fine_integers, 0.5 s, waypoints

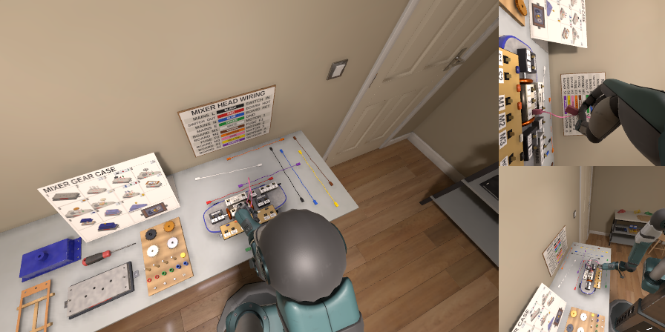R -12 499 217, 32 69 -65, -69 64 34, 0, tips 15 43 108, 19 52 110, 7 45 63. Base. Head 82 58. Camera -51 241 931, 7 52 -85, 99 -14 0
-1150,49928,21670,-7985,22813,8055,0,1479,4269,10770,1880,5197,10967,669,4525,6264,0,0,0,14315,10138

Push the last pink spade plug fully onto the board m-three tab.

-1132,49935,21668,-7978,22815,8052,0,1993,5779,9764,2296,3598,9761,665,4529,6201,-9892,180,-393,14310,10137
